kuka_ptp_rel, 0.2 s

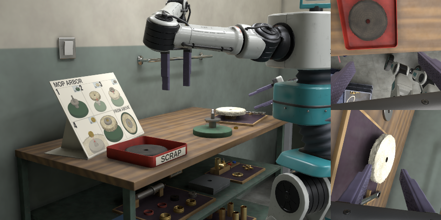R joints 55 51 -66 62 141 -40 8, 668 -265 924, 59 70 -41, 27 31 91, 58. L joints 128 84 -105 124 -74 106 -108, 319 371 1075, 0 0 -100, 50 -87 0, 128. Torso joints 393. Base. Camera -886 1053 1227, 87 -46 -17, -47 -88 -1

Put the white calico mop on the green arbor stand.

R: PTP_REL {A1 -9.35, A2 -7.19, A3 13.50, A4 -9.21, A5 4.46, A6 -5.86, A7 -14.20}
